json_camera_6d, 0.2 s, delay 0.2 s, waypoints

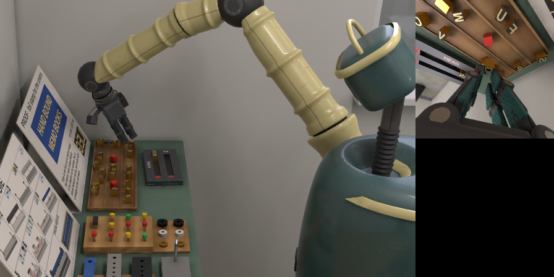R -247 -14 2082, 31 68 66, -49 -48 73, 16. Base. Camera 997, 5 -90 -43
{"arm": {"position": [-0.247, -0.014, 2.082], "rotation": [-0.812, 0.553, -0.186, -0.492, -0.478, 0.728], "gripper": 0.016}, "base": [0.000, 0.000, 0.000]}

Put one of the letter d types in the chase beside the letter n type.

{"arm": {"position": [-0.205, -0.002, 2.066], "rotation": [-0.854, 0.238, 0.464, 0.293, -0.517, 0.804], "gripper": 0.000}, "base": [0.000, 0.000, 0.001]}
